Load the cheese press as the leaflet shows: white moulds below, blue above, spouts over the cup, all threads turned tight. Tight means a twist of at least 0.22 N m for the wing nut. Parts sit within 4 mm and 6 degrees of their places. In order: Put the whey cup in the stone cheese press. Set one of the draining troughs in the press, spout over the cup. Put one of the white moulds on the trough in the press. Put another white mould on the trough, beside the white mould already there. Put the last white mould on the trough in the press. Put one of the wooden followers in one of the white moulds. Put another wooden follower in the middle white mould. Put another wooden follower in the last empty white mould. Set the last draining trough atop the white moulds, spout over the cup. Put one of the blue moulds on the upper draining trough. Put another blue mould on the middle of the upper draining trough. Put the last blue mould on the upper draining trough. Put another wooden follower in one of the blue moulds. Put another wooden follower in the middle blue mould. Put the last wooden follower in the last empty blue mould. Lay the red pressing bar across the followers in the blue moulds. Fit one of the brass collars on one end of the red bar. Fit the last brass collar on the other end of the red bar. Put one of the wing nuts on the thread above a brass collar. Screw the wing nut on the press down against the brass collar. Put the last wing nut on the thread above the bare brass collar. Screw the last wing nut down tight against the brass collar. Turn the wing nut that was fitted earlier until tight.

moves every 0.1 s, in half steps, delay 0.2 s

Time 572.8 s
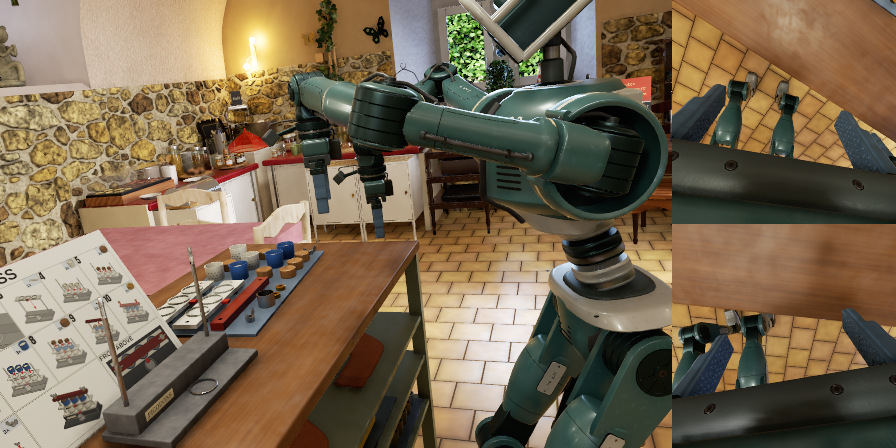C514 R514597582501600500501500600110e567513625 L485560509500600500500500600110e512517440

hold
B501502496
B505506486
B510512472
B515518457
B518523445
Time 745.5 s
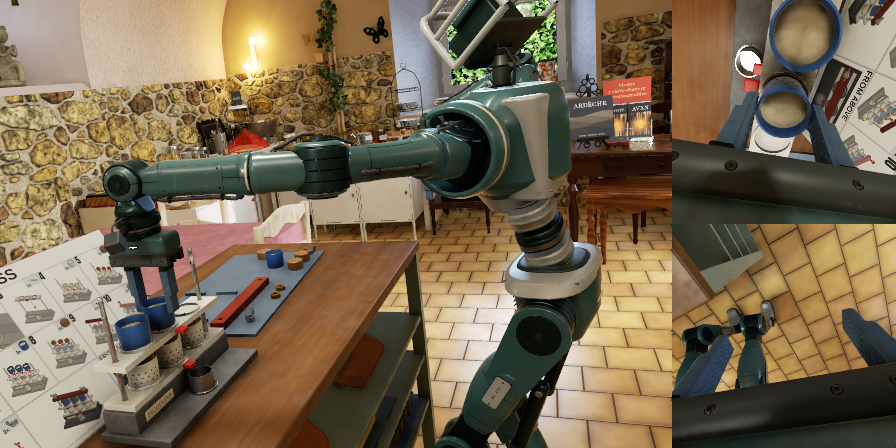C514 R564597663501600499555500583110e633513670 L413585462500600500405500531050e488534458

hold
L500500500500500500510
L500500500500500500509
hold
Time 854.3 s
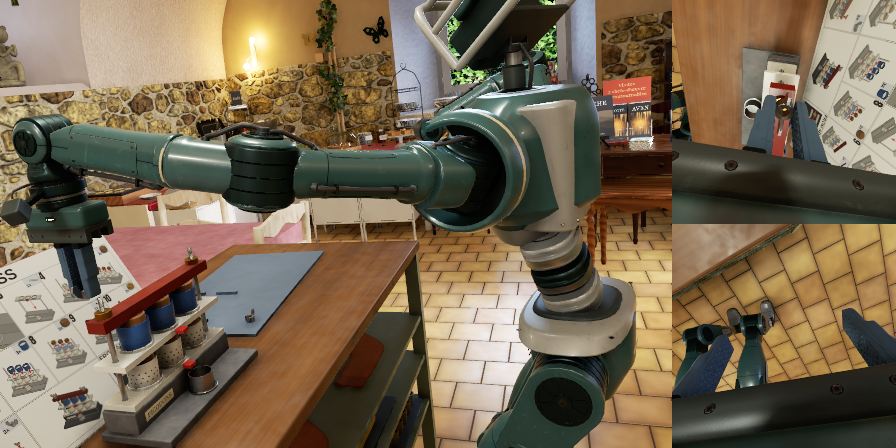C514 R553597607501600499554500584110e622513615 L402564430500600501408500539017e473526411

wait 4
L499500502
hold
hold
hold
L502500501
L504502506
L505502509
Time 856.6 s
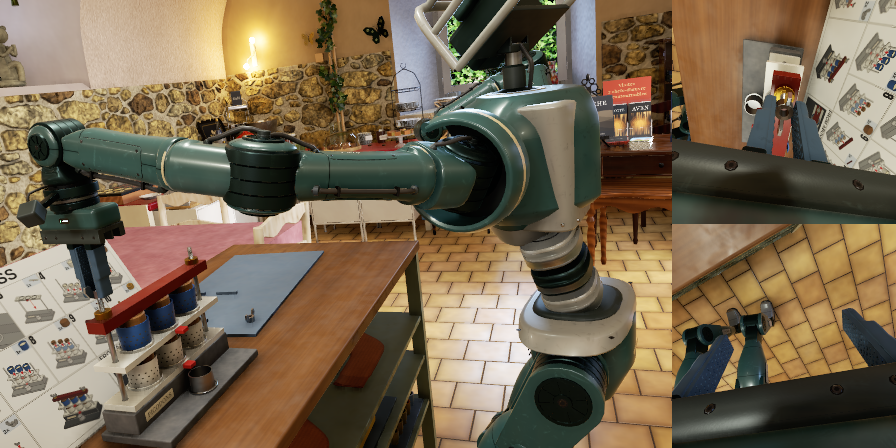C514 R553597607501600499554500584110e622513615 L404566435500600500408500539017e473527410

L500510500
L500512500
L500512500
L500512500
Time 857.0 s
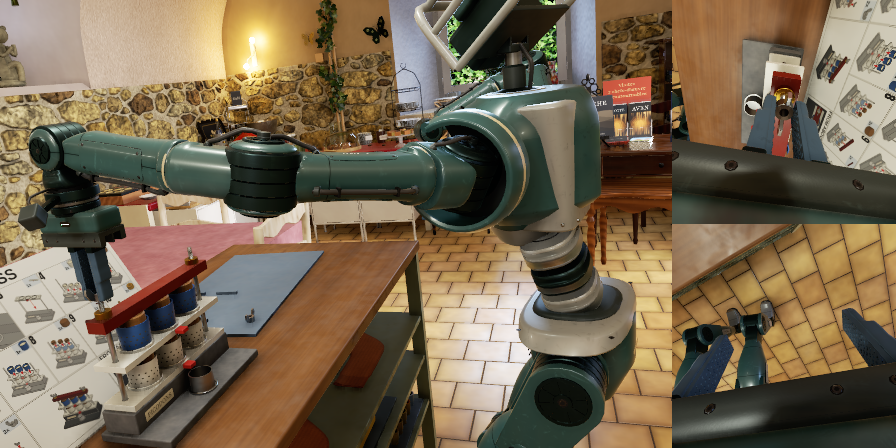C514 R553597607501600499554500584110e622513615 L404568435500600500408500539017e473527410

L500512500
L500510500
hold
hold
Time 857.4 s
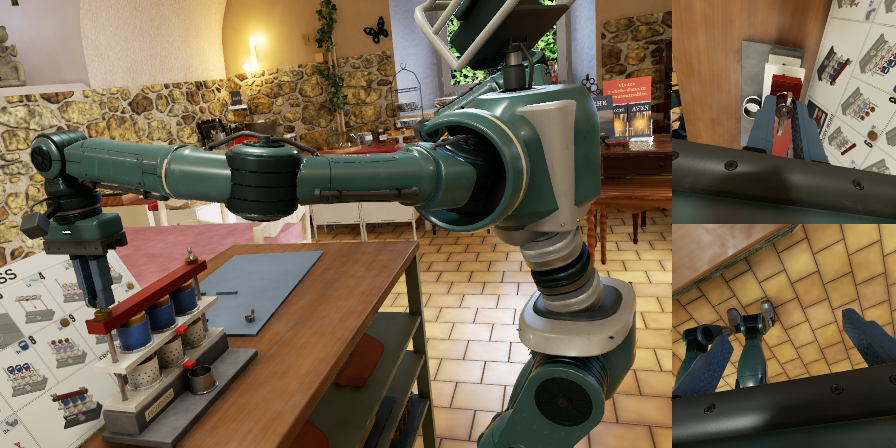C514 R553597607501600499554500584110e622513615 L404570435500600500408500539017e473528410

L500502500500500500531
hold
hold
hold
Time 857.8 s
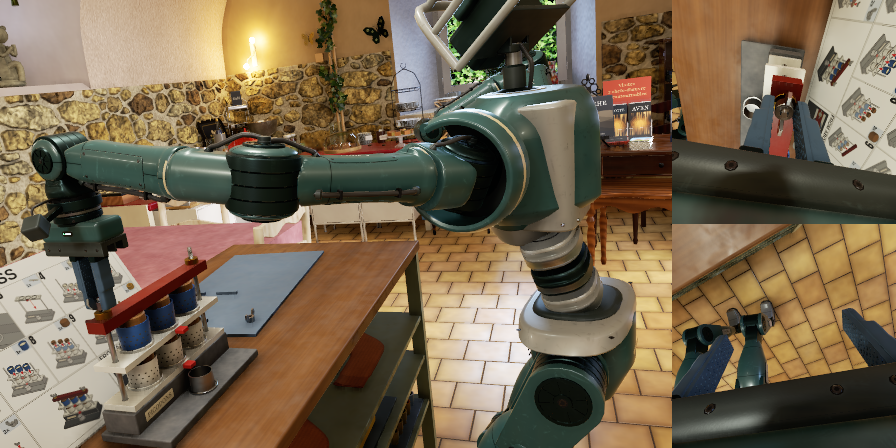C514 R553597607501600499554500584110e622513615 L404571435500600500408500539020e473528409

hold
hold
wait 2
L483486489
L466476479
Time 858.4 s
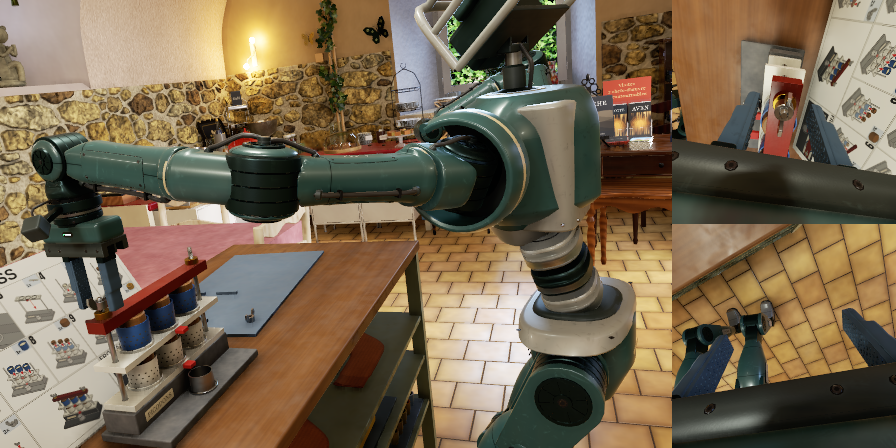C514 R553597607501600499554500584110e622513615 L404571435500600500408500539048e473529409

L458480482
L460494492
L462500508
L466502523
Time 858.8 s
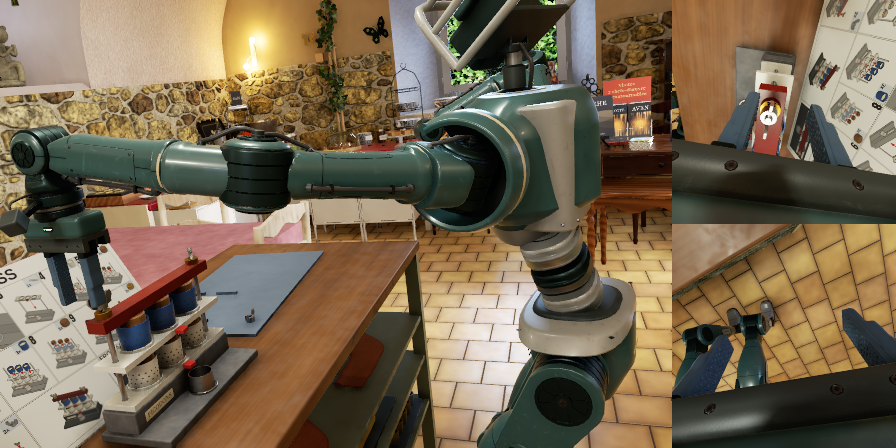C514 R553597607501600499554500584110e622513615 L399567431500600500408500539048e470526416

L478502536
L492502544
L509500545
L524498541
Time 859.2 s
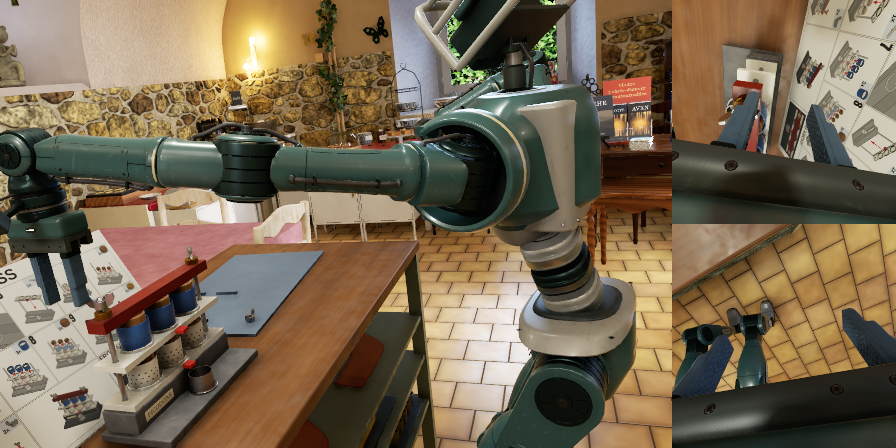C514 R553597607501600499554500584110e622513615 L392568435501600500408501539048e466526428

L533498529
L539500515
L539500495
L534500477
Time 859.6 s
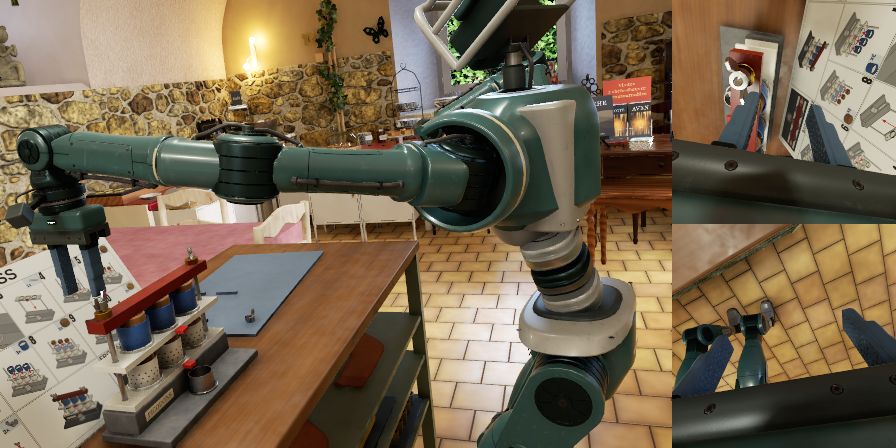C514 R553597607501600499554500584110e622513615 L396568443500600500408500539048e467526423

L522500464
L510500456
L494500454
L478500456
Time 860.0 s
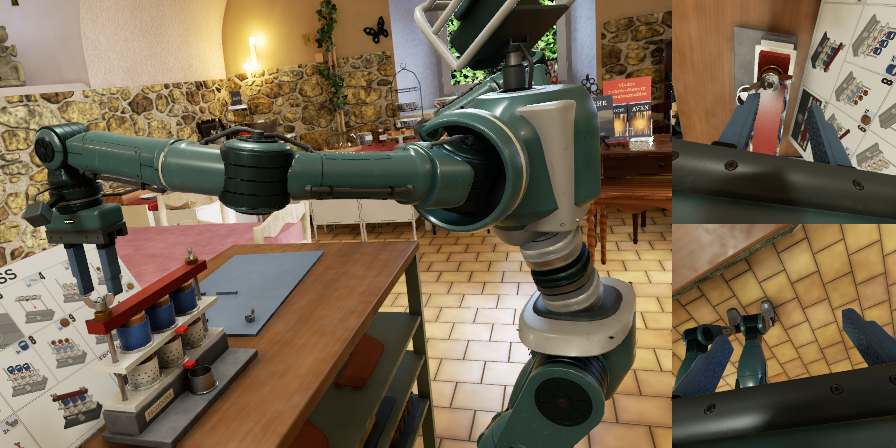C514 R553597607501600499554500584110e622513615 L402568440500600500408500539048e471527414

L466502468
L460502487
L460502507
L466500523
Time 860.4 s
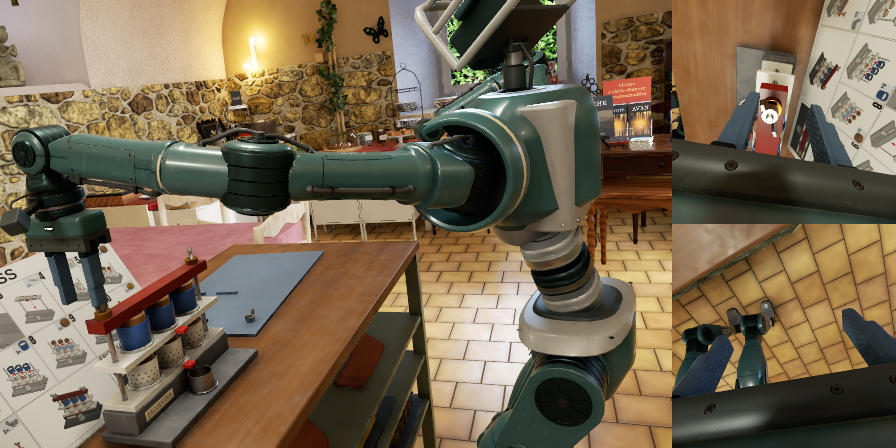C514 R553597607501600499554500584110e622513615 L399568431500600500408500539048e470527415

L478500536
L490500544
L506500546
L521500544
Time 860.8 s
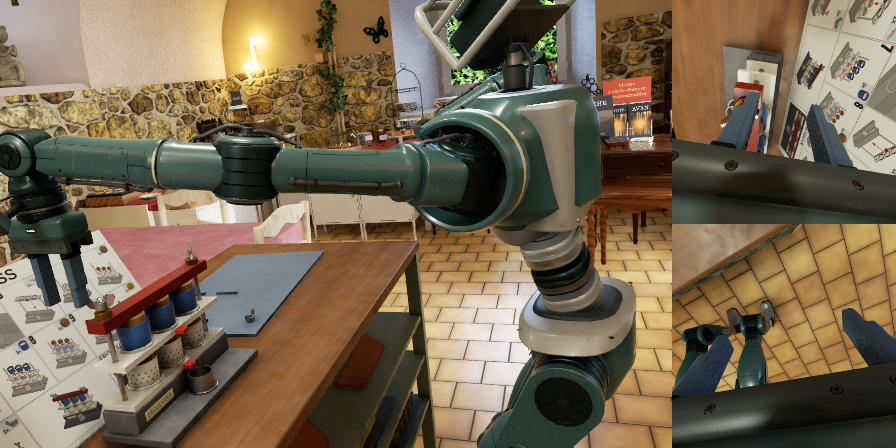C514 R553597607501600499554500584110e621513615 L393568435501600500408501539048e466526427

L532500531e517492455
L539498516
L541500496
L536500481
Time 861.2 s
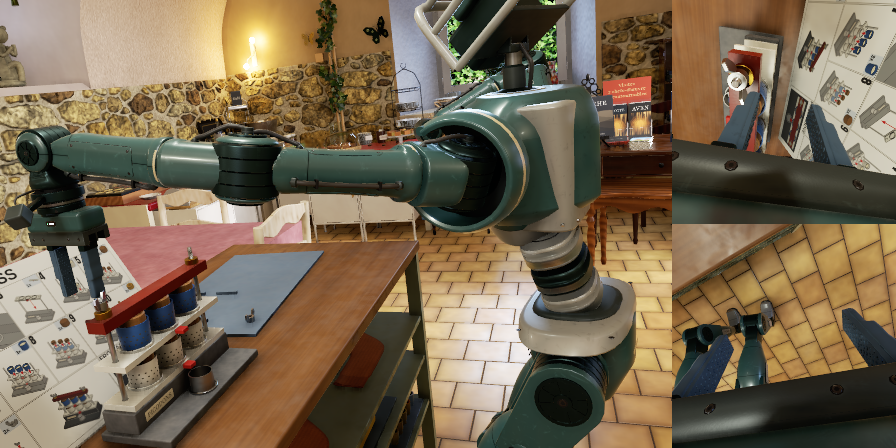C514 R553597607501600499554500584110e622513615 L396568443500600500408500539048e467526424

L523500466
L510500456
L494500454500500500500
L479502456
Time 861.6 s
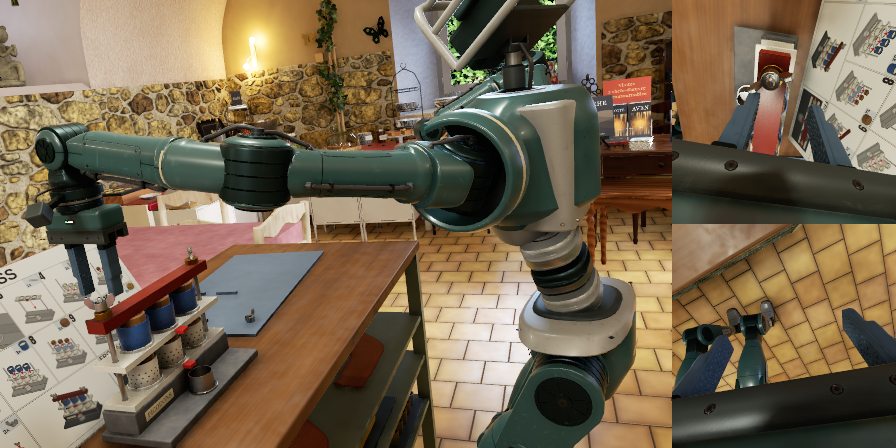C514 R553597607501600499554500584110e622513615 L402568440500600500408500539048e471526414

L468502467
L459502483
L459500504
L465500520
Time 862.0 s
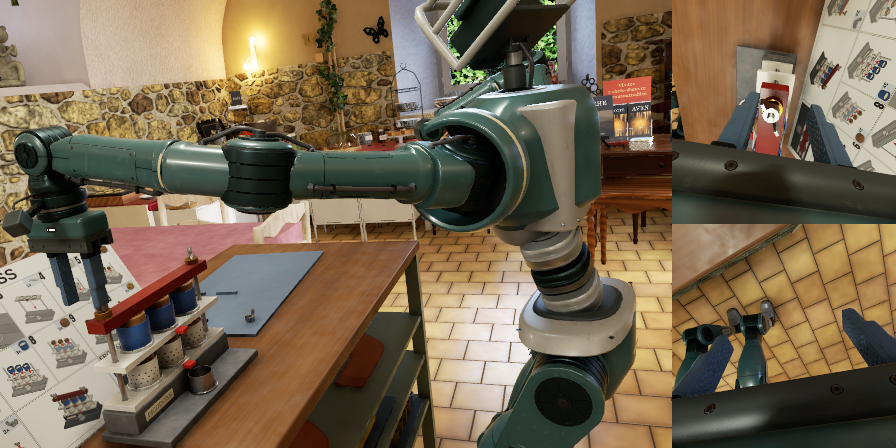C514 R553597607501600499554500584110e622513615 L399568431500600500408500538048e471527414

L476500536
L488500543
L504500547
L518500545
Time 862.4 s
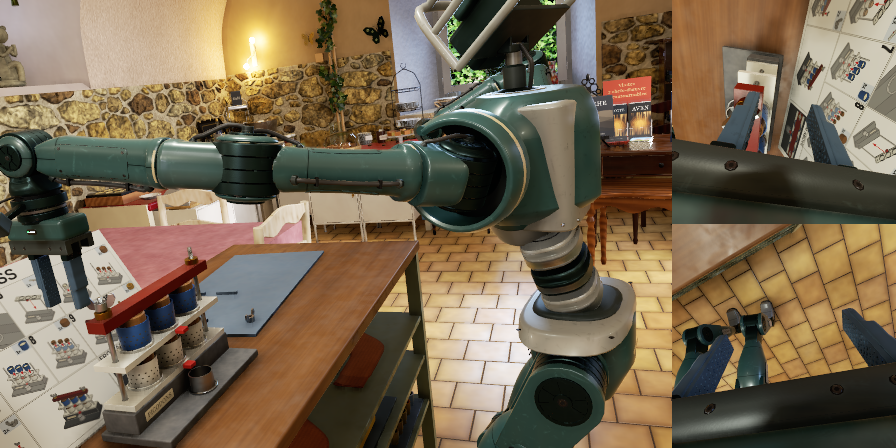C514 R553597607501600499554500584110e621513615 L393568433500600500408500539049e466526426

L532498533
L541500517
L540500498
L534500482
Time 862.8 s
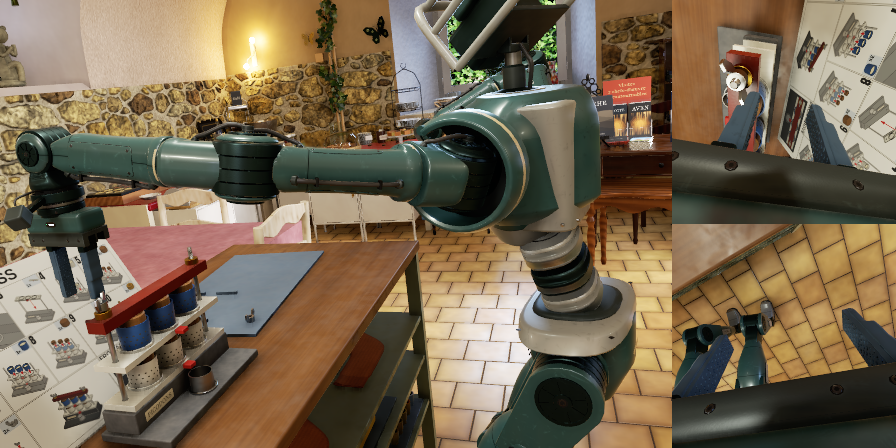C514 R553597607501600499554500584110e621513615 L394568442499600500408500539048e467526423

L525500467
L514500458
L496500453
L482500455
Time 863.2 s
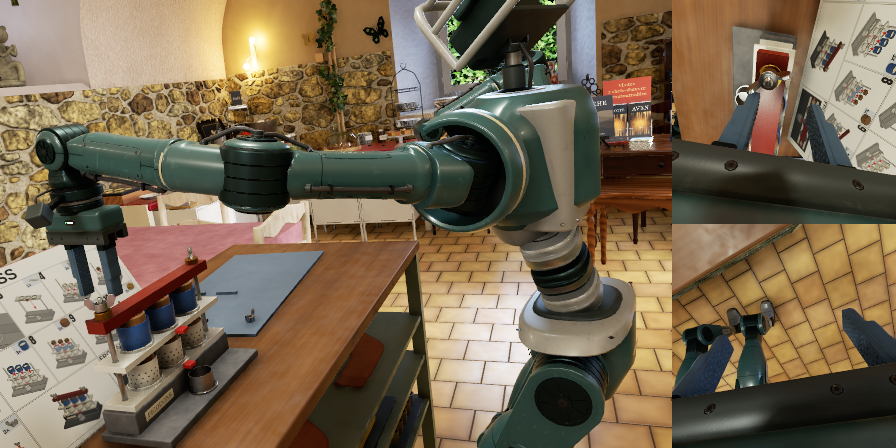C514 R553597607501600499554500584110e622513615 L402568440499600500408499539048e471527414

L468502467
L461502484
L458502502
L463500517
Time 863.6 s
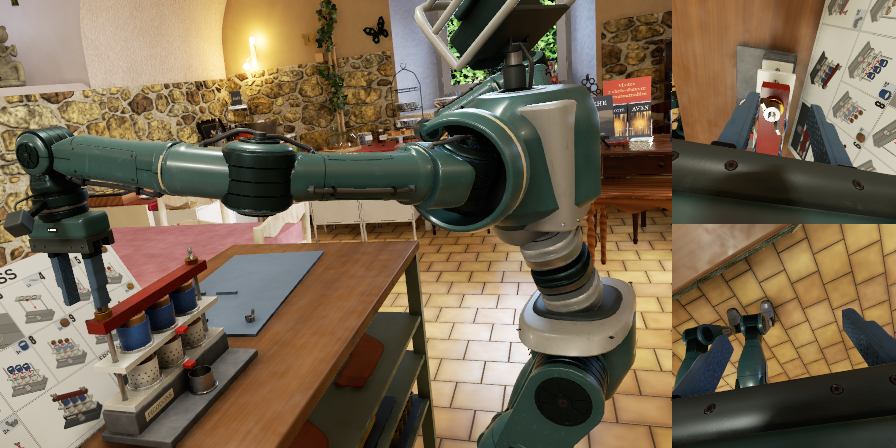C514 R553597607501600499554500584110e622513615 L400568432500600500408500539048e471527414

L473500532
L486500542
L504500547
L518500545
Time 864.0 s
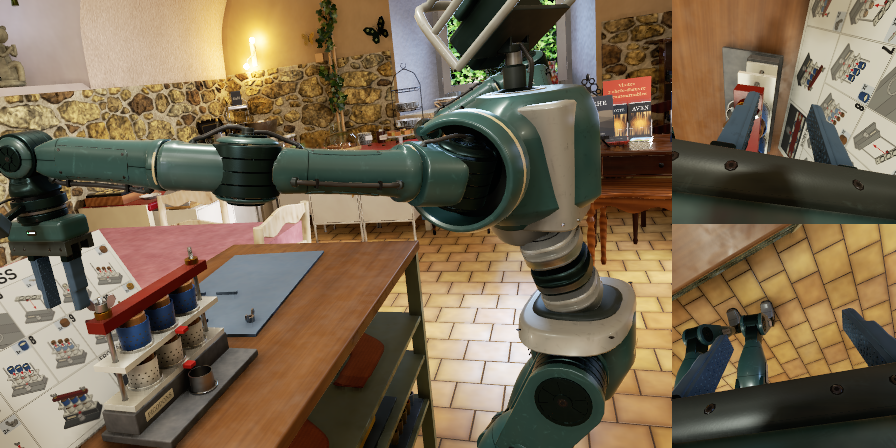C514 R553597607501600499554500584110e621513615 L393568434500600500408500539049e466526426

L531498535
L539498521
L541500500
L537502485e523500451
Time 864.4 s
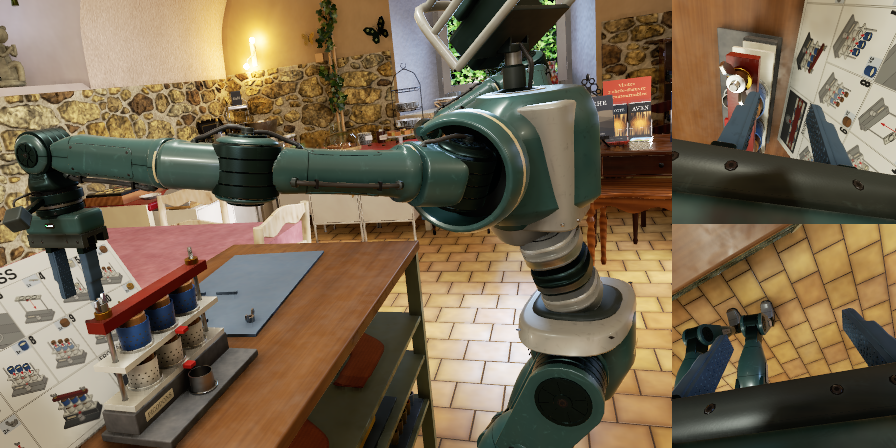C514 R553597607501600499554500584110e621513615 L395568443499600500408500539048e467526424

L526500470
L514500458
L498500454
L486500455
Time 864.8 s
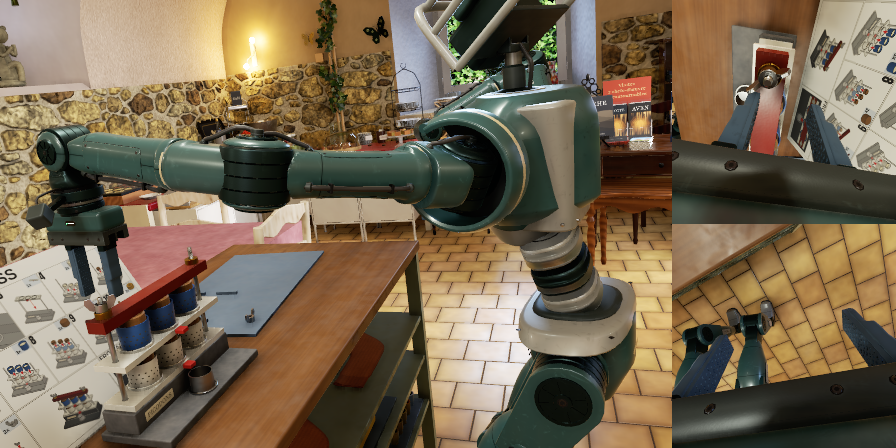C514 R553597607501600499554500584110e622513615 L402569441499600500408499539048e471527414

L487494470
L495484491
L503470503
L505464504
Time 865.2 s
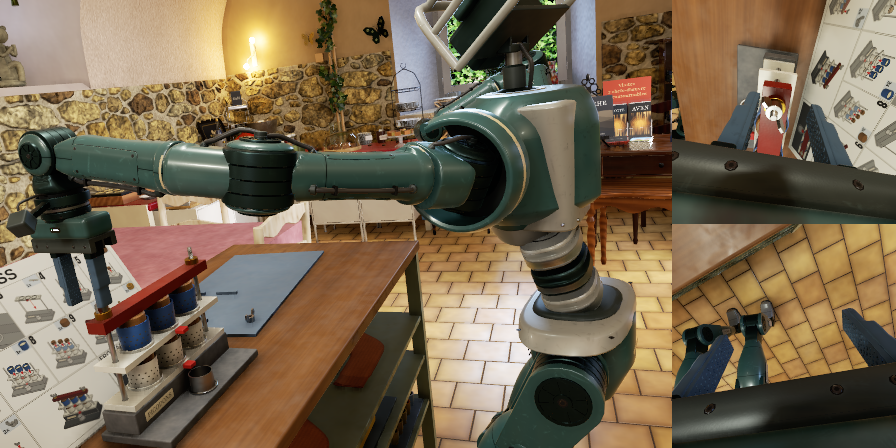C514 R553597607501600499554500584110e622513615 L401568432500600500408500539048e472527412

L503474503
hold
hold
hold
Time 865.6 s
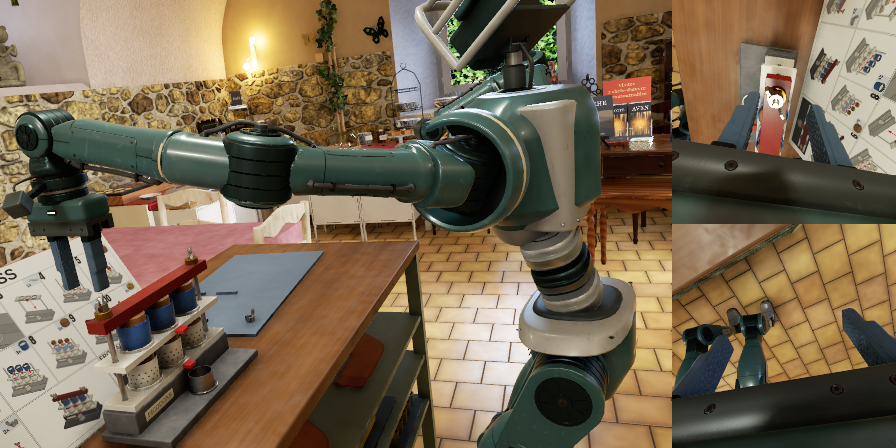C514 R553597607501600499554500584110e622513615 L402562433500600500408500539048e472525413

L508500521500500500482
L516500544500498500500
L524500567
L530500582500498500500
